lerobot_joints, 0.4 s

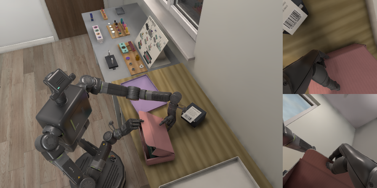R joints 42 18 -78 114 -64 -49 94, 424 129 1128, 79 57 -24, 19 14 97, 0, tips 15 41 123, 16 55 126, 6 43 65, -10 41 58, -21 40 52. L joints 63 22 -24 45 61 -107 58, 559 213 1008, -46 -76 -46, -44 -25 86, 66, tips 15 8 124, 16 -102 125, 7 -44 74, -10 -40 66, -22 -39 59. Torso joints 374. Base. Camera 692 -591 2304, -22 61 -76, 95 32 -2
{"right_j1.pos": 41.8, "right_j2.pos": 18.0, "right_j3.pos": -77.6, "right_j4.pos": 114.4, "right_j5.pos": -64.3, "right_j6.pos": -48.6, "right_j7.pos": 93.7, "right_grip.pos": 0, "right_thumb_x.pos": 15.4, "right_thumb_y.pos": 41.2, "right_thumb_z.pos": 123.0, "right_index_x.pos": 16.0, "right_index_y.pos": 55.1, "right_index_z.pos": 126.2, "right_middle_x.pos": 6.5, "right_middle_y.pos": 43.4, "right_middle_z.pos": 65.0, "right_ring_x.pos": -9.6, "right_ring_y.pos": 41.1, "right_ring_z.pos": 57.9, "right_little_x.pos": -21.1, "right_little_y.pos": 40.0, "right_little_z.pos": 52.5, "left_j1.pos": 63.0, "left_j2.pos": 21.6, "left_j3.pos": -24.4, "left_j4.pos": 45.3, "left_j5.pos": 60.8, "left_j6.pos": -107.3, "left_j7.pos": 57.7, "left_grip.pos": 69, "left_thumb_x.pos": 14.9, "left_thumb_y.pos": 8.0, "left_thumb_z.pos": 124.0, "left_index_x.pos": 15.9, "left_index_y.pos": -102.2, "left_index_z.pos": 124.8, "left_middle_x.pos": 6.5, "left_middle_y.pos": -43.7, "left_middle_z.pos": 73.8, "left_ring_x.pos": -9.8, "left_ring_y.pos": -40.0, "left_ring_z.pos": 66.0, "left_little_x.pos": -21.6, "left_little_y.pos": -39.1, "left_little_z.pos": 59.1, "t1.pos": 374.3, "forward.pos": 0.0, "left.pos": 0.0, "turn_left.pos": 0.0}

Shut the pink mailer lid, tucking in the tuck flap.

{"right_j1.pos": 39.3, "right_j2.pos": 14.4, "right_j3.pos": -82.1, "right_j4.pos": 96.6, "right_j5.pos": -100.0, "right_j6.pos": -56.4, "right_j7.pos": 125.1, "right_grip.pos": 0, "right_thumb_x.pos": 15.8, "right_thumb_y.pos": 44.5, "right_thumb_z.pos": 122.0, "right_index_x.pos": 18.3, "right_index_y.pos": 43.1, "right_index_z.pos": 122.0, "right_middle_x.pos": 6.5, "right_middle_y.pos": 44.8, "right_middle_z.pos": 63.0, "right_ring_x.pos": -10.1, "right_ring_y.pos": 42.3, "right_ring_z.pos": 55.9, "right_little_x.pos": -21.1, "right_little_y.pos": 41.0, "right_little_z.pos": 51.6, "left_j1.pos": 63.0, "left_j2.pos": 21.4, "left_j3.pos": -24.6, "left_j4.pos": 44.9, "left_j5.pos": 60.8, "left_j6.pos": -107.3, "left_j7.pos": 57.7, "left_grip.pos": 66, "left_thumb_x.pos": 15.0, "left_thumb_y.pos": 7.9, "left_thumb_z.pos": 124.0, "left_index_x.pos": 14.3, "left_index_y.pos": -100.9, "left_index_z.pos": 124.6, "left_middle_x.pos": 6.5, "left_middle_y.pos": -43.8, "left_middle_z.pos": 73.6, "left_ring_x.pos": -9.9, "left_ring_y.pos": -39.9, "left_ring_z.pos": 66.1, "left_little_x.pos": -21.3, "left_little_y.pos": -39.2, "left_little_z.pos": 58.8, "t1.pos": 375.3, "forward.pos": 0.1, "left.pos": 0.2, "turn_left.pos": 0.0}
